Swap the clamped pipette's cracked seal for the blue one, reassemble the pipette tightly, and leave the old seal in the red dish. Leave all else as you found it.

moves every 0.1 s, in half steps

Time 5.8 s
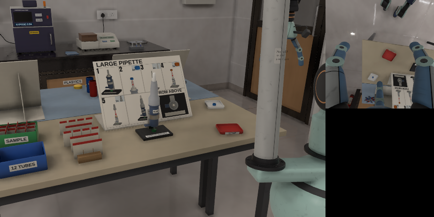C520 R611560541500600499400500495142t500418647i571541647m429541647e613461462

hold
B504499500
B516495500
B530491500
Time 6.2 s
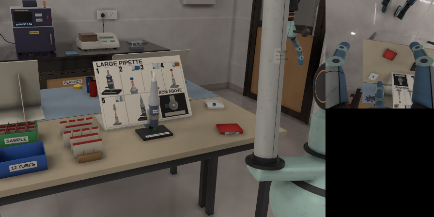C520 R612559544500600500400500495142t500418647i571541647m429541647e614461464

B543487500
B551485499
B555483499
B551484500
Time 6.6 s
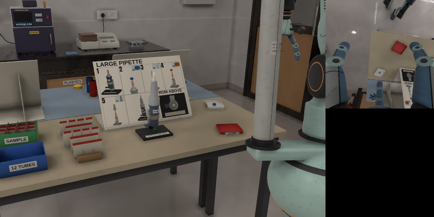C520 R618560568500600499400500495142t500418647i571541647m429541647e619461486

B545487500
B534490500
B520494500
hold
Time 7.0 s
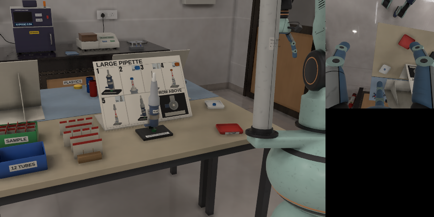C520 R621560582500600499400500495142t500418647i571541647m429541647e623461502

hold
hold
hold
hold
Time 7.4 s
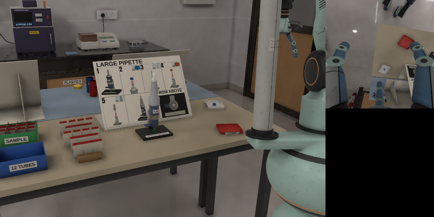C520 R621560581500600499400500495142t500418647i571541647m429541647e623462501

hold
hold
hold
R500510500e500510500
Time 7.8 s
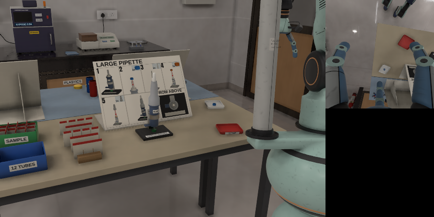C520 R621560581500600499400500495142t500418647i571541647m429541647e623461502

R500526500e500526500
R501538497e500540500
R501538497e499544498
R500534500e501542497
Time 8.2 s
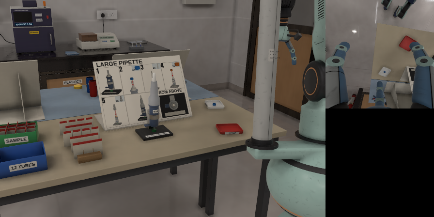C520 R621568580500600499400500495142t500418647i571541647m429541647e623469502

R499518503e501526497
hold
hold
hold
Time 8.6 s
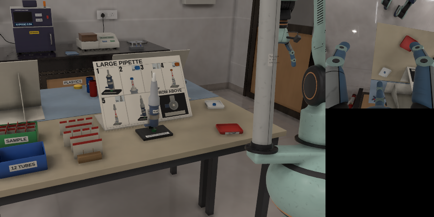C520 R621570581500600499400500495142t500418647i571541647m429541647e623472501

hold
hold
R480498494500498500500t500512500i490494500m510494500
R456494488500494500500
R434490484500490500500t500510499i491495499m509495499
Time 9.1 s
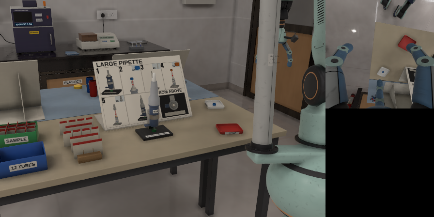C520 R616569580500600499400500493128t500428647i563536647m437536647e623472500

R422488480500488500500t500507499i491495499m509495499
R414488478500488500500t500506500i490495500m510495500
R414488478501488502500t500506500i490494500m510494500
R414488478499488503500t500506500i489494500m511494500
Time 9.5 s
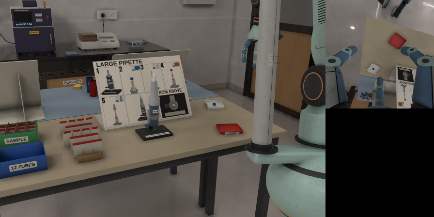C520 R598566575501600500401501484106t500436647i552530647m448530647e621471497

R415488477499488503500t500507500i490494500m510494500
R415488480499488503500t500508500i490494500m510494500
R414488478498488501500t500508500i490494500m510494500
R414490478500488500500t500509500i490494500m510494500
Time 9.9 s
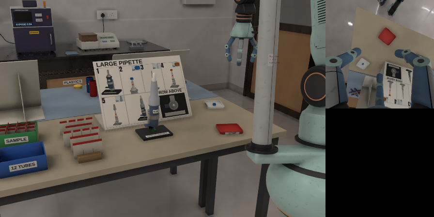C520 R579564570501600500403501475081t500445647i540523647m460523647e618471498

R414490478501488502500t500509500i490494500m510494500
R414492478499488503500t500511500i490494500m510494500
R414494478499488503500t500512500i496497500m504497500
R414496478498488501500t500512500i496498500m504498500
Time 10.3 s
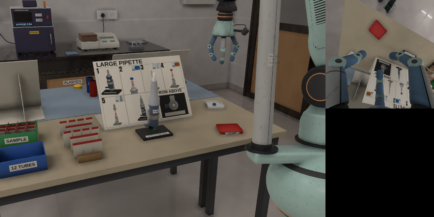C520 R560562565501600500406501466056t500459647i529516647m471516647e613473501

R414498478498488501500t500505500i499499500m501499500
R412500479499488503500t500509498i485491495m515491495
R414500478499490503500t500504500i499500500m501500500
R415502477501488502500t500513496i486492494m514492494
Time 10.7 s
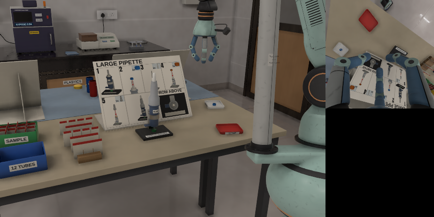C520 R541561560501600500409500458036t500469646i521512645m479512645e604476505

R414504478500488500500t500500501i506504502m494504502
R414504478498488501500
R412504476499488503500
R414504478501488502500
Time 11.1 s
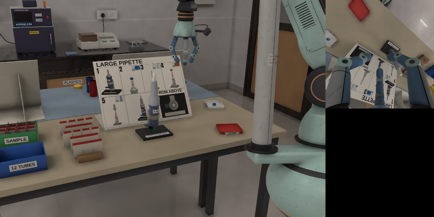C520 R524562556501600500413501451042t500470646i524514646m476514646e593481508

R414504478500488500500
R411506477499488503500
R416506478499488503500
R436504482500492500500
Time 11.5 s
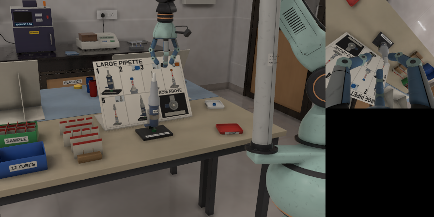C520 R503563550501600500419500442045t500469647i526515646m474515646e579488510

R453502488500494500500
R474500493
R489500498499498503500
hold
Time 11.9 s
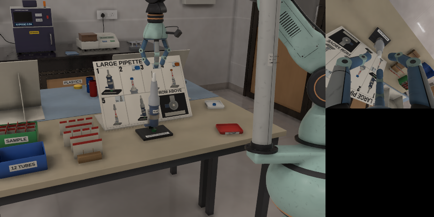C520 R496563548501600500420500440045t500469647i526515646m474515646e574492510

hold
R498518501t500501500i499500500m501500500
R498536501t500507498i492495497m508495497
R498546501t500501500i499499500m501499500
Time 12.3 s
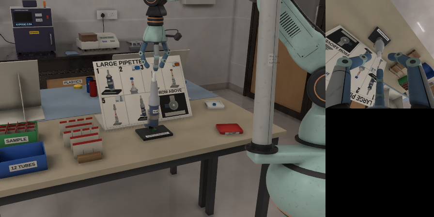C520 R496567549500600500420500439041t500471646i525514646m475514646e573493511

R498548501t500508497i490494496m510494496
R497550499t500498501i503502501m497502501
R497550499
R500550500
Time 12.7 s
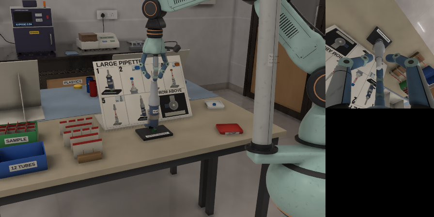C520 R495578549500600500420500440037t500473646i523513645m477513645e572495512

R500548500
R500544500
R500538500
R500522500
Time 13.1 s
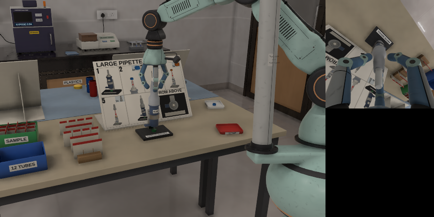C520 R496588549500600500420500440042t500471647i525515646m475515646e570497513

R500506500
hold
Rt500505500i497498501m503498501
hold
Rt500505500i496498500m504498500
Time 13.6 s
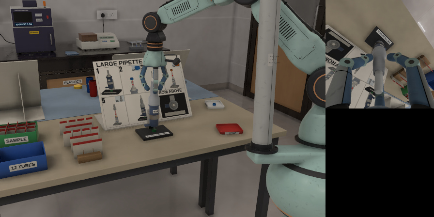C520 R496589549500600500420500440037t500475647i523514647m477514647e570497513

Rt500505500i495497500m505497500
Rt500505500i495497500m505497500
Rt500505500i496497500m505497500
Rt500499500i495497500m500500499
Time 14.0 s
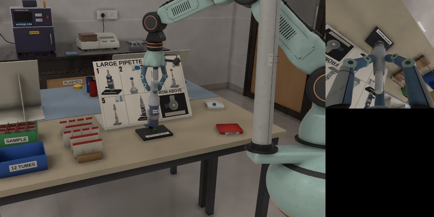C520 R496589549500600500420500440027t500479647i518510647m480512647e570497513

Ri495497500m500500499
Rt500499499i497499500
Rt500513495i489494494m514491494
Rt500520492i480489487m523487488
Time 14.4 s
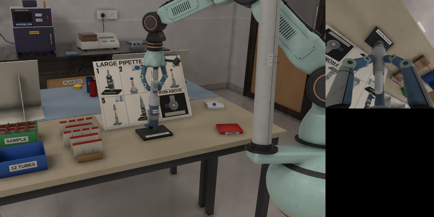C520 R496589549500600500420500440024t500479646i515509647m481511646e570497513

Rt500517493i482490488m520488489
Rt500518491i479488486m523487487
Rt500521489i476486483m526485484
Ri476486484
hold
Rt500520490
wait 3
R499498498
hold
hold
R499494498t500525486i472484479m530482479
R499488498t500527484i469483476m533481476
R499482498t500528483i468482474m534480474
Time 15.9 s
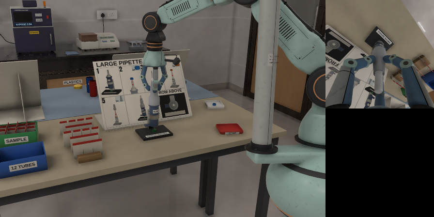C520 R495588549500600500420500440022t500481646i515509646m482511646e570497513

R502482499t500525486i470483478m532481478
R500482500t500520490i476487484m526484484
R500472500
R500446500
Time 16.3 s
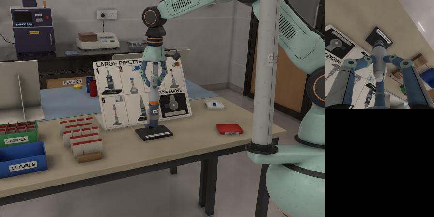C520 R495583548500600500420500440023t500481646i515509646m482512646e571495512

R500420500
R500406500
R500402500t500523488i473485481m529483480
R498404494t500525486i471483478m532481477
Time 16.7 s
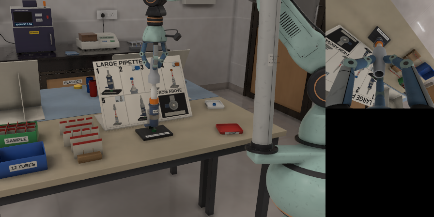C520 R495564548500600500420500440022t500481646i515509646m482511646e573492510

R491410482t500527484i468482475m535480474
R472446447
R456492414500506500500
R454532415500530500500t500525486i470483478m532481477
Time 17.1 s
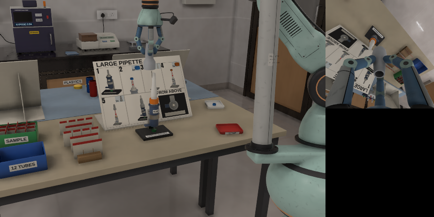C520 R490552538500600500419500441022t500481646i515509646m482512646e571492505

R464562435500558500500t500519491i476487485m526484484
R473588448498582501500t500522488i473485481m529482480
R476602456498596501500t500525486i470484478m532481477
R477608458498602501500t500528484i468482475m535480474
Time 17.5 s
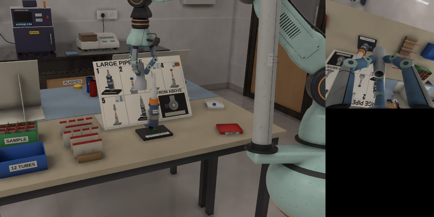C520 R483569525500600501400500494022t500481646i515509646m482512646e566494502

R478608459498598501500
R484608468498576501500
R487612477499552503500
R491618487499528503500
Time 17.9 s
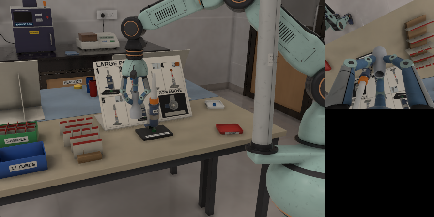C520 R479594518501600500414500551022t500481646i515509646m482512646e559501501

R496618493
R499602498
R501576502
R501546502
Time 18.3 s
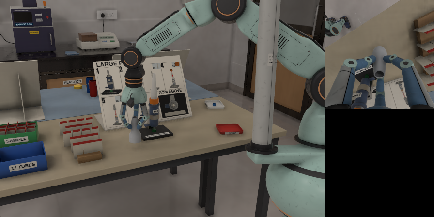C520 R479616517500600500416500554022t500481646i515509646m482512646e553509503

R500528500t501524486i470484478m532480476
R500518500t501519491i476487485m526484483
R500516500
R500510500t501519490
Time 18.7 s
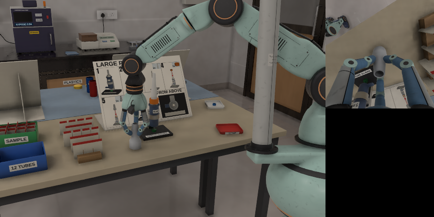C520 R479621517500600500416500554023t500481646i515509646m482512646e551511503

Rt501520490i476488485
hold
hold
Rt500510496i487493494m514491493
Rt500499500i500499500m501500500
